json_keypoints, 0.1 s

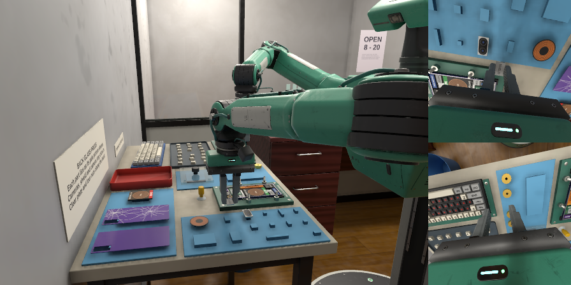R 459 -235 117, 0 0 -100, -2 100 0, 36. L 570 78 45, 0 1 -100, 100 2 0, 17. Base. Camera 692 735 377, -12 -95 -27, -99 13 -1
{"right": {"points": [458.6, -235.6, 237.4, 459.1, -263.3, 117.4, 457.9, -207.3, 117.5]}, "left": {"points": [569.8, 77.3, 164.5, 589.1, 78.3, 44.6, 551.7, 77.5, 44.4]}, "base": [0.0, 0.0, 0.000]}

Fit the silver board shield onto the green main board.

{"right": {"points": [458.9, -235.7, 237.4, 459.4, -263.5, 117.3, 458.2, -207.5, 117.4]}, "left": {"points": [559.2, 40.7, 164.5, 577.2, 41.6, 44.6, 542.2, 40.9, 44.4]}, "base": [0.2, 0.0, 0.000]}
